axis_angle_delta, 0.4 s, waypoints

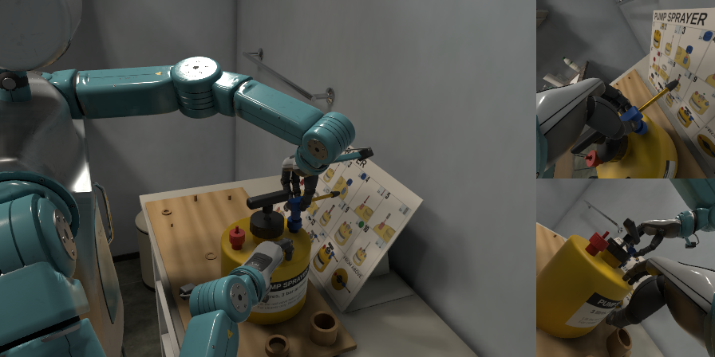R 424 -64 147, 45 35 -82, 65 51 57, 72, tips 15 4 124, 24 90 125, 6 93 125. L 522 43 234, 6 4 -100, 11 -99 -3, 16, tips 15 -31 123, 24 -62 125, 7 -62 125. Base. Camera 143 -644 696, 36 81 -47, 92 -39 5

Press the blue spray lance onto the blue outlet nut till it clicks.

right position: 0.2 0.0 -1.5; rotation: -0.54 0.84 -0.01 3.2; gripper: 5.6; thumb: 0.0 0.0 0.0; index: 0.0 -0.3 0.1; middle: 0.0 -1.5 0.1
left position: 0.0 0.0 0.4; rotation: -0.22 0.97 -0.10 0.8; gripper: 0.1; thumb: 0.3 -2.7 -1.1; index: -0.2 1.2 -0.4; middle: -0.2 1.5 -0.6
base: 0.0 0.0 0.0
